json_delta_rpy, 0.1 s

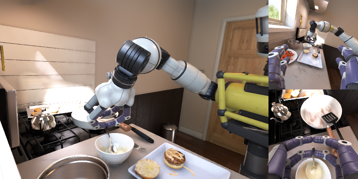R 857 -290 110, 9 -54 -84, -100 -7 -5, 0, tips 29 -12 211, 29 10 211, -29 14 211, -29 -14 211. L 600 310 247, 38 -92 -7, -88 -38 28, 202, tips 29 117 235, 29 -117 234, -29 -117 234, -29 117 234. Camera 1062 310 381, -50 -85 -19, -87 49 7

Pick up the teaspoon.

{"right": {"position": {"x": 2.3, "y": 1.0, "z": 6.1}, "rotation": {"roll": -1.2, "pitch": -0.3, "yaw": 1.2}}}
